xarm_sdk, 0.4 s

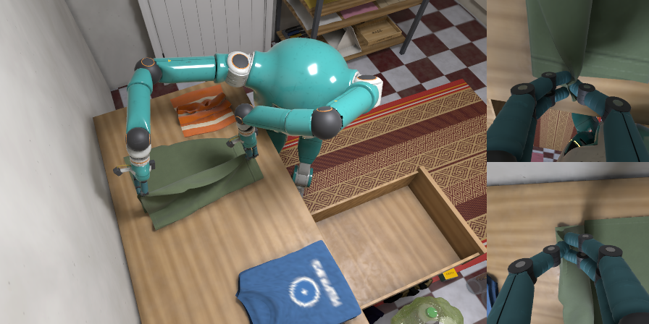R 592 -424 990, 31 -7 -95, -72 -67 -19, 0, tips 0 -6 145, 12 4 147, -12 1 146. L 294 -131 896, 5 6 -100, -72 -68 -8, 0, tips 0 9 145, 12 -4 146, -12 -5 145. Base. Camera 1003 87 2103, -48 -16 -86, -28 96 -2
right.set_servo_cartesian([591.9, -423.7, 989.9, -168.7, -15.0, -50.3])
right.set_gripper_position(0)
right.move_thumb(0.0, -6.4, 144.7)
right.move_index(11.5, 3.7, 147.2)
right.move_middle(-11.5, 0.7, 145.6)
left.set_servo_cartesian([293.9, -130.9, 895.8, -175.2, 0.5, -46.6])
left.set_gripper_position(0)
left.move_thumb(0.0, 9.2, 144.6)
left.move_index(11.5, -3.9, 145.6)
left.move_middle(-11.5, -4.9, 144.9)
base.move(0.0, 0.0, 0.0)

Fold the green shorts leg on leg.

right.set_servo_cartesian([592.4, -423.6, 989.8, -168.8, -15.0, -50.3])
right.move_thumb(0.0, 17.6, 129.7)
right.move_index(11.5, -18.5, 134.7)
right.move_middle(-11.5, -16.8, 136.0)
left.set_servo_cartesian([294.2, -130.7, 895.7, -175.2, 0.5, -46.6])
left.move_thumb(0.0, -15.3, 130.0)
left.move_index(11.5, 13.9, 136.4)
left.move_middle(-11.5, 11.2, 136.9)
base.move(-55.3, -43.4, 0.1)
